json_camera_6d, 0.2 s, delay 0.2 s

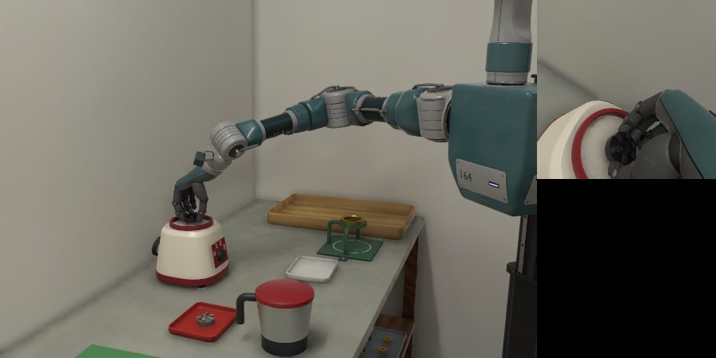R -192 92 1429, 1 97 24, -90 -9 43, 31, tips 15 24 124, 21 71 125, 4 69 125, -13 65 122, -28 66 109. Base. Camera 579, 0 -97 -23
{"arm": {"position": [-0.192, 0.092, 1.429], "rotation": [-0.437, 0.218, -0.873, -0.899, -0.095, 0.427], "gripper": 0.031, "thumb": [0.015, 0.024, 0.124], "index": [0.021, 0.071, 0.125], "middle": [0.004, 0.069, 0.125], "ring": [-0.013, 0.065, 0.122], "little": [-0.028, 0.066, 0.109]}, "base": [0.000, 0.000, 0.000]}

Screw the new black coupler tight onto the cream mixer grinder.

{"arm": {"position": [-0.195, 0.091, 1.429], "rotation": [-0.960, 0.075, -0.271, -0.281, -0.231, 0.932], "gripper": 0.016, "thumb": [0.017, 0.039, 0.121], "index": [0.020, 0.059, 0.123], "middle": [0.004, 0.065, 0.124], "ring": [-0.013, 0.063, 0.122], "little": [-0.028, 0.064, 0.109]}, "base": [0.000, 0.000, 0.000]}
